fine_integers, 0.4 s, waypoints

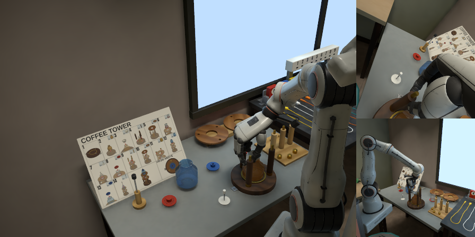R 375 -192 153, 0 2 -100, 64 77 1, 5, tips 16 46 177, 25 83 178, 10 63 99, -14 59 88, -31 58 79. Base. Camera -84 663 935, 59 -62 -52, -75 -66 -7
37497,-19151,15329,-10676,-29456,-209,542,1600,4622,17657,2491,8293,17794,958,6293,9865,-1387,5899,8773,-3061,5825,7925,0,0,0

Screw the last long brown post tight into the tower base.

37361,-19053,15341,-10687,-29467,-59,1284,2224,4068,17658,2151,8865,17778,960,6290,9727,-1396,5890,8736,-3048,5834,7887,-62,4,0
